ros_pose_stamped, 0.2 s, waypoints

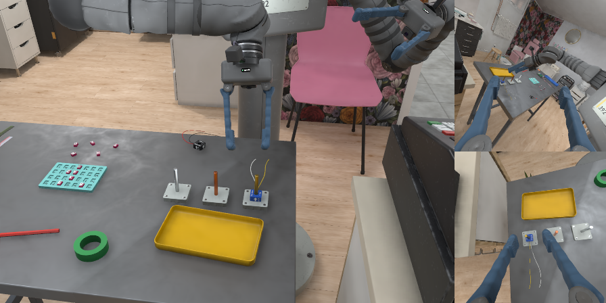R 512 -250 133, 54 -18 -82, -43 -90 -8, 51. L 392 109 277, 17 -98 -7, -91 -19 37, 124. Camera 1146 -510 577, -78 27 -56, 33 95 -1
right_pose: {position: {x: 0.5122, y: -0.2499, z: 0.1332}, orientation: {x: 0.928, y: -0.221, z: 0.299, w: 0.026}}
right_gripper: {position: 0.0513}
left_pose: {position: {x: 0.3918, y: 0.1085, z: 0.2765}, orientation: {x: 0.638, y: -0.357, z: 0.432, w: 0.528}}
left_gripper: {position: 0.1240}

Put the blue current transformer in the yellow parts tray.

right_pose: {position: {x: 0.5018, y: -0.2198, z: 0.0918}, orientation: {x: 0.920, y: -0.234, z: 0.305, w: 0.077}}
left_pose: {position: {x: 0.3918, y: 0.1088, z: 0.2765}, orientation: {x: 0.638, y: -0.357, z: 0.432, w: 0.528}}
